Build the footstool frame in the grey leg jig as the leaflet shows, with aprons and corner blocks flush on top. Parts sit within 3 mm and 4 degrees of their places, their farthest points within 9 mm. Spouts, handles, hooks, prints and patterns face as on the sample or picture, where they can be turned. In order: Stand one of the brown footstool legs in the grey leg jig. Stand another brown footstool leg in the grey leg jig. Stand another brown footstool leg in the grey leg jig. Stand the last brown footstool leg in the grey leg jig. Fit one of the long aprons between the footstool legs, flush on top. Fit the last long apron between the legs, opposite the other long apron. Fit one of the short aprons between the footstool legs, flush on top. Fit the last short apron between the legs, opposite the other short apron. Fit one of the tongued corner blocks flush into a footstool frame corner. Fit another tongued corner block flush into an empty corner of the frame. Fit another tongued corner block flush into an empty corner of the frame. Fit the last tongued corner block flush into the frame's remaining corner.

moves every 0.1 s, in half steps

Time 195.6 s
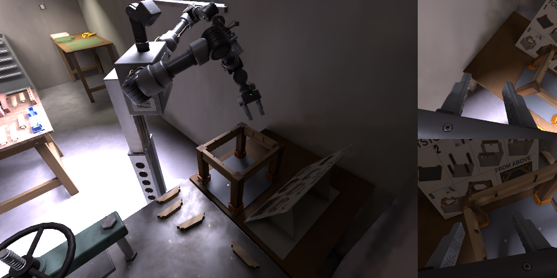C540 R554650469535574443414501449068e505560471 L545604581562573471457500410045e471558653

R400492432504532502500e482450469 L500500498
R402510430502532504500e492474458
R408528433502532504500e500490462
R412542433502534502500e504500470
R413550435504534502500e510512466
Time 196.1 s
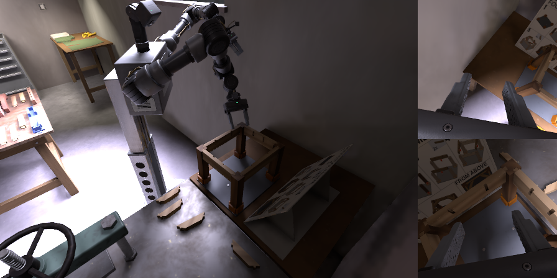C540 R531654452518576437403501474068e503553463 L546604581562573471457500410045e471558653

R413554437504534502500e517524455
R413554437506536502500e519532445
R415554437506536502500e520538437
R417554439506536502500e520546425
R417554441506536500500
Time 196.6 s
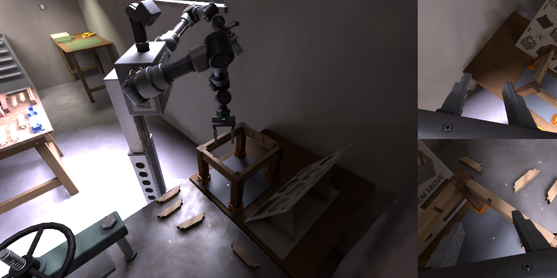C540 R510668438498579439400501503068e507560449 L546604581562573471457500410045e471558653

R417554445506536500500
R417554447508534500500
R415556449508534500500
R415558451508534498500e497560412
R414562453506534498500e493574405
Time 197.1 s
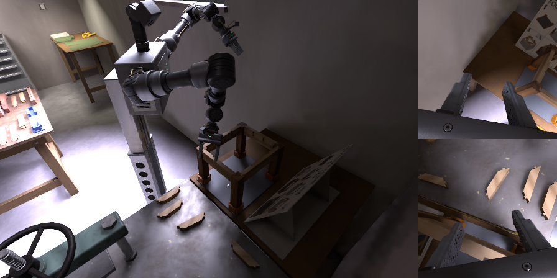C540 R490681425482583447405501532068e509573430 L546604581562573471457500410045e471558653

R416564455506534498500
R418570459506532498500e481588411
R418574463506532496500e473592410
R422578470506530496500e467594416
R423582472506530496500e455598417
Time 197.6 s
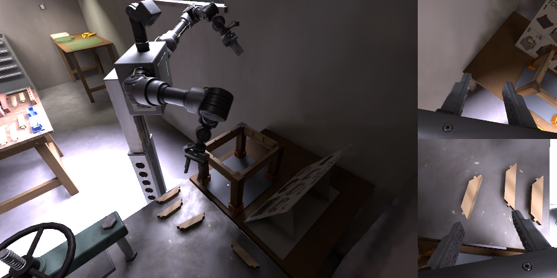C540 R470700416471586457417500556068e503594408 L546604581562573471457500410045e471558653

R427586476506528496500e447598417
R429588476508526494500e432596418
R431592476508524492500e420594417
R435590478509522490500e412586423
R441584481506518492500e412580433
